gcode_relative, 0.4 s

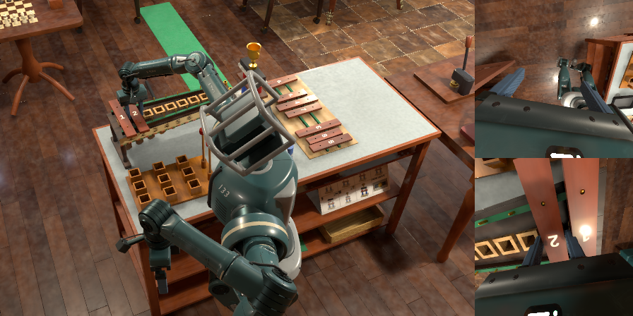R 429 -615 192, 0 0 -100, 93 37 0, 42. L 292 297 459, 0 0 -100, 0 -100 0, 110. Base. Camera 203 1020 1577, -8 -70 -71, -100 10 2

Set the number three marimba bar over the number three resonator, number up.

T1 G91 G1 X-4.6 Y0.5 Z48.5 A0.0 B-0.1 C-1.7 S42.4
